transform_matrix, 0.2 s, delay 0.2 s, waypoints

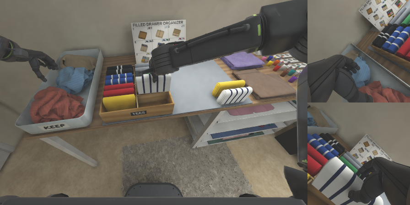R 550 3 221, 21 3 -98, 96 17 21, 33, tips 13 15 104, 18 61 105, 3 60 105, -10 59 102, -23 70 92. L 519 422 261, 0 0 -100, -100 0 0, 63, tips 13 -1 104, 17 -77 105, 3 -77 105, -11 -77 102, -22 -76 91. Base. Head 0 50. Camera 131 2 546, 64 0 -77, 0 -100 0
right matrix: -0.169 0.963 0.211 0.550 0.986 0.167 0.027 0.003 -0.009 0.213 -0.977 0.221; gripper: 0.033; thumb: 0.013 0.015 0.104; index: 0.018 0.061 0.105; middle: 0.003 0.060 0.105; ring: -0.010 0.059 0.102; little: -0.023 0.070 0.092
left matrix: 0.000 -1.000 0.001 0.519 -1.000 0.000 0.002 0.422 -0.002 -0.001 -1.000 0.261; gripper: 0.063; thumb: 0.013 -0.001 0.104; index: 0.017 -0.077 0.105; middle: 0.003 -0.077 0.105; ring: -0.011 -0.077 0.102; little: -0.022 -0.076 0.091
base: 0.000 0.000 0.000
head: 0.001 0.879

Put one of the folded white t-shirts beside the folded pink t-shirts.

right matrix: -0.169 0.963 0.212 0.540 0.986 0.167 0.027 0.003 -0.010 0.213 -0.977 0.191; gripper: 0.018; thumb: 0.011 0.028 0.102; index: 0.018 0.059 0.105; middle: 0.004 0.052 0.103; ring: -0.010 0.057 0.101; little: -0.023 0.071 0.092
left index: 0.018 -0.077 0.105; ring: -0.011 -0.078 0.102; little: -0.023 -0.078 0.091
head: 0.005 0.882
